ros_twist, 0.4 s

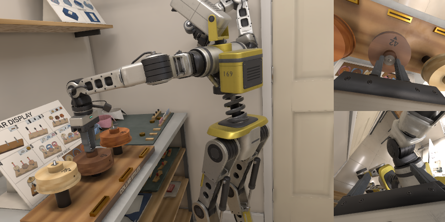R 176 -161 393, -72 -24 -64, -69 19 70, 110. L 130 624 139, 0 0 -100, -62 79 0, 31. Base. Camera -732 933 467, 76 -59 -26, -63 -77 -11

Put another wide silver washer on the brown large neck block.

right_twist: {linear: {x: 0.000, y: 0.000, z: 0.000}, angular: {x: 0.00, y: 0.00, z: 0.00}}
right_gripper: {position: 0.110}
left_twist: {linear: {x: -0.001, y: -0.001, z: -0.012}, angular: {x: 0.00, y: 0.00, z: 0.00}}
left_gripper: {position: 0.042}
cmd_vel: {linear: {x: 0.000, y: 0.000}, angular: {z: 0.000}}
